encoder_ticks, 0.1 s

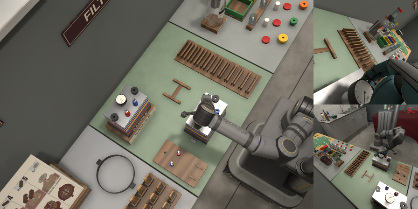R joints 89 -69 78 81 34 95 71, 425 209 954, 0 -1 -100, 31 -95 1, 37, tips 5 14 104, 20 63 105, 4 65 105. Torso joints 430. Base. Camera 220 682 2215, 28 -28 -92, -83 -56 -8
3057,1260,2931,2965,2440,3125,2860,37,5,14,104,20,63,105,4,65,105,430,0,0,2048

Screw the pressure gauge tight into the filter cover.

3060,1263,2930,2962,2440,3132,2863,24,4,14,104,20,64,105,4,66,105,430,0,0,2048
